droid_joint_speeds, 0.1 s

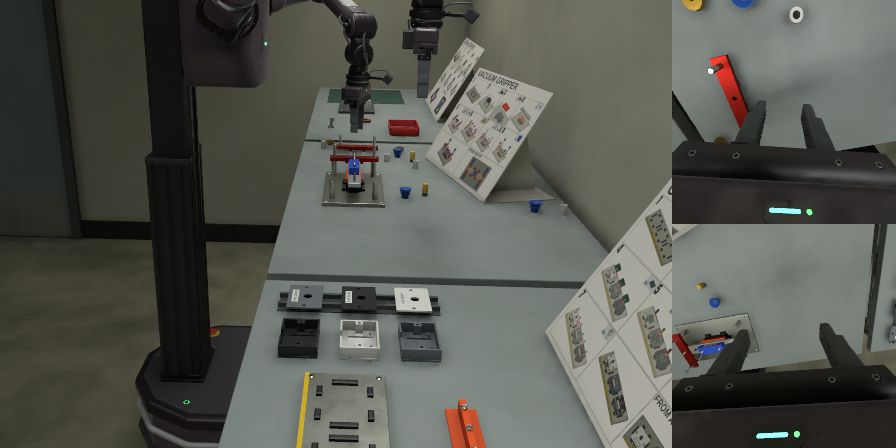R joints 147 45 -145 94 -79 35 130, 494 -349 1156, 0 0 -100, -10 -100 0, 79. L joints 107 56 -122 125 -69 -3 -42, 372 222 943, 0 -1 -100, -32 -95 1, 40. Torso joints 785. Base. Camera 341 -1742 1390, -1 93 -36, 100 2 2

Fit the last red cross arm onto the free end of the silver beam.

[0.00, 0.00, 0.00, -0.01, 0.00, 0.00, 0.00, 0.28, -0.02, 0.63, -0.10, -0.20, -0.01, -0.06, -0.09, 0.61, 0.000, 0.000, 0.000, 0.00]
